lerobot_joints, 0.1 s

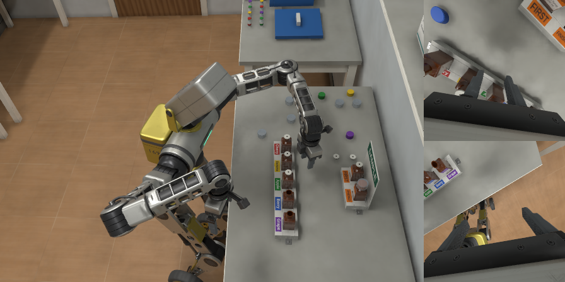R joints 1 122 34 118 -45 101 -138, 281 -290 326, 0 0 -100, 0 -100 0, 110. L joints 96 39 -94 99 -85 89 -80, 453 154 114, -1 0 -100, 64 -77 0, 44. Torso joints 395. Base. Camera 588 -893 1469, -30 58 -76, 92 37 -8
{"right_j1.pos": 0.9, "right_j2.pos": 122.0, "right_j3.pos": 34.5, "right_j4.pos": 117.9, "right_j5.pos": -44.7, "right_j6.pos": 100.8, "right_j7.pos": -137.6, "right_grip.pos": 100, "left_j1.pos": 96.4, "left_j2.pos": 38.9, "left_j3.pos": -94.0, "left_j4.pos": 99.2, "left_j5.pos": -84.8, "left_j6.pos": 89.4, "left_j7.pos": -79.8, "left_grip.pos": 40, "t1.pos": 395.3, "forward.pos": 0.0, "left.pos": 0.0, "turn_left.pos": 0.0}

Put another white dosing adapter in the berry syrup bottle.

{"right_j1.pos": 0.9, "right_j2.pos": 122.0, "right_j3.pos": 34.4, "right_j4.pos": 117.9, "right_j5.pos": -44.7, "right_j6.pos": 100.7, "right_j7.pos": -137.6, "right_grip.pos": 100, "left_j1.pos": 94.1, "left_j2.pos": 41.8, "left_j3.pos": -94.8, "left_j4.pos": 91.9, "left_j5.pos": -87.0, "left_j6.pos": 88.0, "left_j7.pos": -90.0, "left_grip.pos": 40, "t1.pos": 395.5, "forward.pos": 0.0, "left.pos": 0.0, "turn_left.pos": 0.0}
